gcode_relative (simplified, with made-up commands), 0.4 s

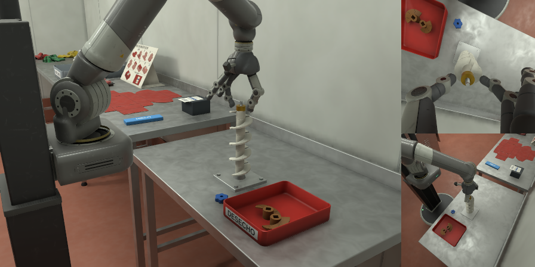R 587 30 291, -1 4 -100, -31 95 4, 53, tips 0 -39 176, 30 117 164, 0 37 178, -30 116 164. Camera -141 -956 610, 47 82 -33, 86 -50 -1

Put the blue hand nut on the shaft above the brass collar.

G91 G1 X0.1 Y0.0 Z4.9 A0.0 B0.0 C0.0 S53.9
M100 (index) 0.0 3.6 -3.2
M100 (ring) 0.0 4.0 -3.7
